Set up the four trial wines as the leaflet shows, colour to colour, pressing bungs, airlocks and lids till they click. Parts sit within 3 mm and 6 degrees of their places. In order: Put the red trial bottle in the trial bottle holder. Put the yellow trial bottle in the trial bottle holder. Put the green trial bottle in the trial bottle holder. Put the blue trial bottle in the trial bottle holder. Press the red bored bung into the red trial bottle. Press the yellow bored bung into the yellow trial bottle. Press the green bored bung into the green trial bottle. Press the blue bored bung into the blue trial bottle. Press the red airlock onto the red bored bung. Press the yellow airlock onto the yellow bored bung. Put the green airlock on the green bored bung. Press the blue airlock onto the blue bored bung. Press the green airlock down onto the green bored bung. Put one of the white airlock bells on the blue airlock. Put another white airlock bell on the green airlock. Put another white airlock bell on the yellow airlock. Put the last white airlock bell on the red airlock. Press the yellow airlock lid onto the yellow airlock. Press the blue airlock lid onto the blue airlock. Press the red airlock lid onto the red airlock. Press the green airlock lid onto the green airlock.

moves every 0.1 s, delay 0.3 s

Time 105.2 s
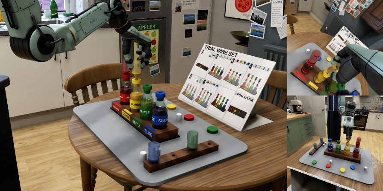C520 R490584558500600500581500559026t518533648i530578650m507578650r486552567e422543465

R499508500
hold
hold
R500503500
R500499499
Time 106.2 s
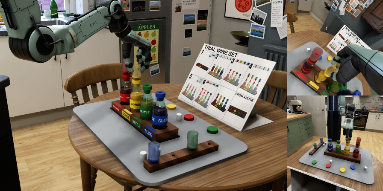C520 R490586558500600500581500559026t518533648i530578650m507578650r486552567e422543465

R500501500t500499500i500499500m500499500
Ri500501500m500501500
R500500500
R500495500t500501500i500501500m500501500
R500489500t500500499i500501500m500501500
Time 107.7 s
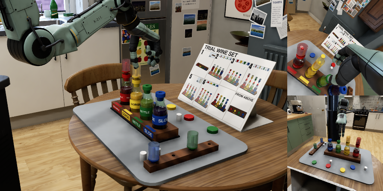C520 R501579540500600500580500559052t519521649i531591650m508591650r486549578e422544458

R526519458
R526519458
R526519458
R526519458
R526519458
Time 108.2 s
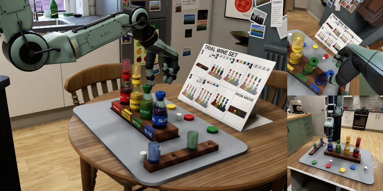C520 R514589519499600500580500559051t519521649i531590650m508591650r486548580e421545452

R526519458
R525519459
R525519459
R523518463
R518517470
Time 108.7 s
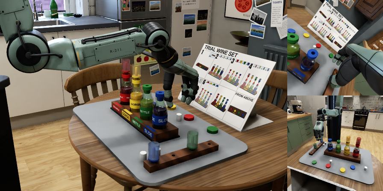C520 R529600494499600500580500559050t519521649i531590650m508591650r486548580e426545448

R510514483
R503512495
R500507500
hold
hold
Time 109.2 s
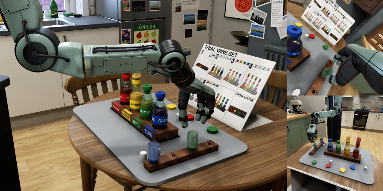C520 R537609481499600500581500559050t519521649i531590650m508591650r486548580e431543447

hold
R501508501t500502500i500498500m500498500
R501516501t500503500
R500521501t501511498i499495499m500495498r500500498
R500523500t500502500i500499500m500498500r501500500
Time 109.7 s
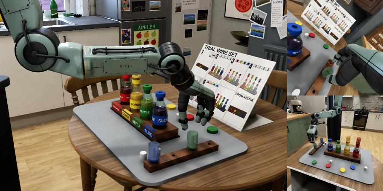C520 R537610481500600500581500559050t519521649i531590650m508591650r486548580e431543447

R500521500t501506499i500496499m500496499r500500499
R500516500t500496501i500501501m500500501r500500501
R500509500i500501500
R500504500
hold
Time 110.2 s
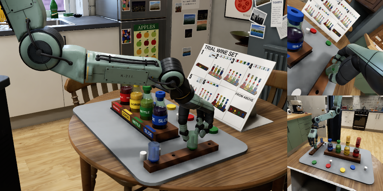C520 R538622481500600500581500559039t520528648i531586649m508586649r487548579e434543447

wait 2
Rt500504500i500497500m500497500
Rt500506500i500496500m500495500
Ri500496500
Rt500505500i500496500m501495500
Rt500504500i500496500m501495500
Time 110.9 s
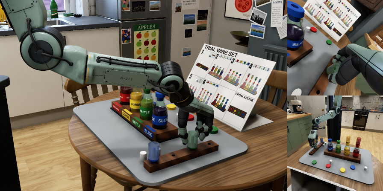C520 R538623481500600500581500559043t520525649i531587650m508587650r486548579e434543447

Rt500504500i500496500m500495500
Rt500499500i500496501m500501500
Ri500496500
Rt501516496i499495498m500492497r500500499
Rt503531490i499489496m499485494r500500496
